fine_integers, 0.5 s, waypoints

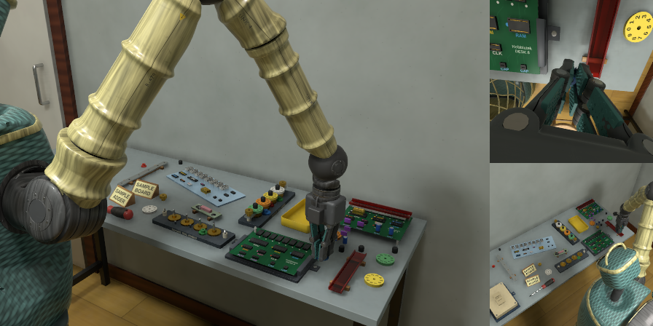R 449 -637 99, 1 -1 -100, -25 -97 1, 7. Base. Camera -483 -908 715, 82 43 -38, 46 -89 0
44874,-63657,9858,31085,-4019,99,665,0,0,0

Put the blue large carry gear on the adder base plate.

47378,-44249,9935,31280,-3149,104,0,18,1,0
